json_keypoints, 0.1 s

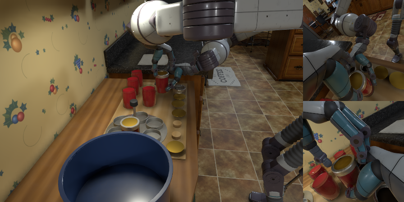R 668 153 67, 40 69 -60, 86 -51 -1, 58, tips 22 18 154, 29 98 155, 5 97 155. L 668 152 151, -1 0 -100, 38 92 0, 79, tips 21 -8 153, 34 -107 154, 10 -107 154. Base. Camera 312 1083 551, 36 -79 -50, -92 -40 -4
{"right": {"points": [619.5, 70.1, 138.7, 633.9, 173.4, 67.5, 701.5, 133.6, 66.6], "thumb": [21.9, 18.4, 153.5], "index": [29.4, 97.5, 154.8], "middle": [5.1, 97.0, 154.7]}, "left": {"points": [669.4, 152.3, 271.0, 687.2, 198.1, 150.9, 649.7, 106.8, 151.1], "thumb": [21.3, -7.7, 152.7], "index": [33.7, -107.1, 154.5], "middle": [9.7, -106.6, 154.0]}, "base": [0.0, 0.0, 0.000]}

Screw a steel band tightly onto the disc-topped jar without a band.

{"right": {"points": [617.9, 70.6, 140.1, 638.9, 169.8, 68.4, 693.7, 137.4, 67.9], "thumb": [23.9, 50.4, 146.5], "index": [29.9, 77.6, 151.5], "middle": [5.8, 85.4, 152.3]}, "left": {"points": [669.5, 154.3, 271.7, 666.9, 200.9, 150.8, 671.8, 103.2, 152.6], "thumb": [21.2, -8.5, 152.7], "index": [33.8, -107.0, 154.5], "middle": [9.2, -107.4, 154.6]}, "base": [0.0, 0.1, 0.000]}
